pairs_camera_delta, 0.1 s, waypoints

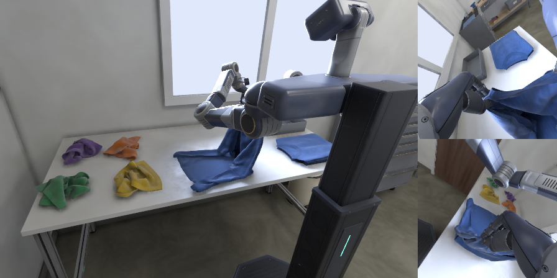R 258 -80 1086, -7 89 45, -97 4 -23, 0, tips 14 40 125, 22 49 125, 4 50 127, -12 47 122, -28 49 109. L 194 -167 1248, -6 89 45, -85 18 -49, 0, tips 15 -38 125, 21 -51 126, 4 -49 126, -13 -47 122, -27 -49 109. Base. Camera 1491, 4 -89 -46

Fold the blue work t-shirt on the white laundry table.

R: position x=+14 y=+2 z=+6 rotation rx=+0.0 ry=+0.3 rz=-1.8 thumb thumb_x=+7 thumb_y=+44 thumb_z=-27 index index_x=-4 index_y=-25 index_z=-15 middle middle_x=+1 middle_y=-16 middle_z=-9 ring ring_x=+0 ring_y=+0 ring_z=+0 little little_x=+0 little_y=+1 little_z=+1 | L: position x=+14 y=+1 z=+7 rotation rx=+0.8 ry=+2.3 rz=-0.4 thumb thumb_x=+7 thumb_y=-44 thumb_z=-26 index index_x=-3 index_y=+27 index_z=-14 middle middle_x=+1 middle_y=+14 middle_z=-8 ring ring_x=+0 ring_y=-2 ring_z=+0 little little_x=+0 little_y=+0 little_z=+0 | base forward=+0 left=+0 turn_left=+0.0
